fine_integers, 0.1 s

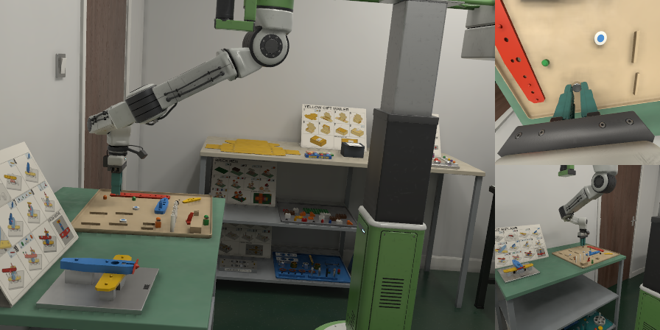R 794 -234 56, 1 0 -100, -6 100 0, 16. Base. Camera 383 1546 528, -2 -98 -20, -100 0 7
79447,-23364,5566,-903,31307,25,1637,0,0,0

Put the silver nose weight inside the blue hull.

77976,-17150,6227,-789,31445,3,0,-10,-7,0
